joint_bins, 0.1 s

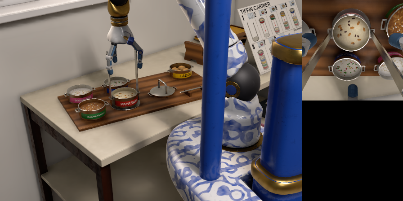R joints -35 30 -22 89 12 64 -53, 527 171 1009, 0 1 -100, 44 90 1, 112, tips 0 -64 147, 55 32 147, -56 33 147. Torso joints 534. Camera -723 571 1531, 82 -34 -46, -39 -92 -3

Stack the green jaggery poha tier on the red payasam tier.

125 127 129 122 127 135 133 202 128 128 128 128 128 128 128 128 128 128
